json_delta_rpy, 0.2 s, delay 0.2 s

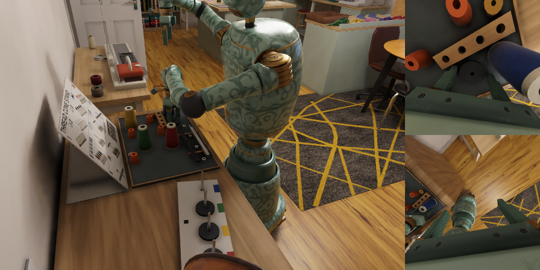R 360 -385 295, 0 0 -100, -34 -94 0, 110. L 403 -39 26, 0 0 -100, -59 -80 0, 70. Base. Camera 581 1083 666, -23 -81 -54, -96 26 1

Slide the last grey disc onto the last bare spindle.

{}
